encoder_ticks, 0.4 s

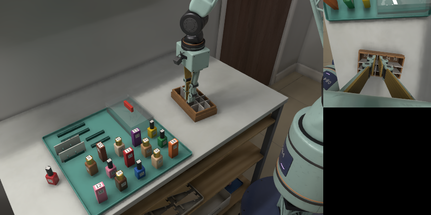R joints 16 24 132 0 24 -50, 546 -144 77, 0 0 -100, 57 -82 0, 12. Torso joints 23. Base. Camera 528 831 827, 11 -76 -64, -99 -13 -2
2226,2319,3553,2048,2319,1475,12,23,0,0,2048

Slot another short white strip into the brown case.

2159,2306,3471,2044,2412,1827,12,23,0,0,2048
